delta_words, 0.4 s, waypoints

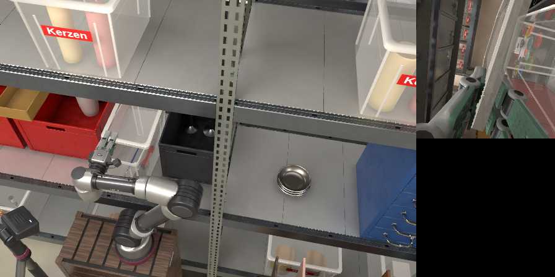R -368 1254 993, 18 -2 98, -8 100 4, 13. Camera 1626, 2 78 62, 100 -2 0

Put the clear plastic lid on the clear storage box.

R left 59 down 34 near 52 tipnear 2 cw 4 tipright 4 close 13
